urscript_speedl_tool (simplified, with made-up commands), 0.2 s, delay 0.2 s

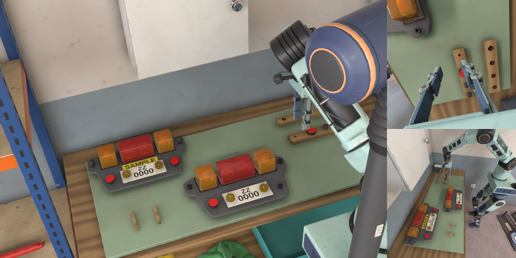R 268 1057 1271, 1 100 0, -30 0 96, 46. Base. Camera 1187, -5 64 76, 100 8 0

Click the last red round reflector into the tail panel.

speedl(in_tool([-0.077, 0.039, 0.095, 0.00, 0.00, 0.00]), a=5)
rq_move(170)
set_base([0.000, 0.000, 0.00])
